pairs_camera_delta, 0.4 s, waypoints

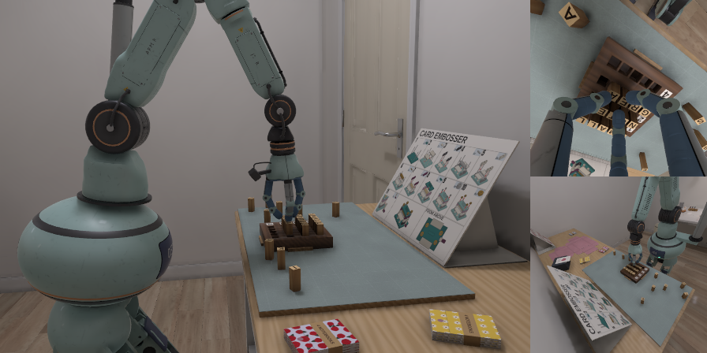R 53 91 1034, 7 98 21, -15 -20 97, 23, tips 0 -19 146, 17 10 147, -17 10 147. Base. Camera 364, -3 -98 -18

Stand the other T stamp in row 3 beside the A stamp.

position x=-18 y=-30 z=+140 rotation rx=-1.3 ry=-16.5 rz=-2.4 grip=+2 thumb thumb_x=+0 thumb_y=-1 thumb_z=+0 index index_x=+1 index_y=+1 index_z=+0 middle middle_x=+0 middle_y=+0 middle_z=+0 | base forward=+0 left=+0 turn_left=+0.0
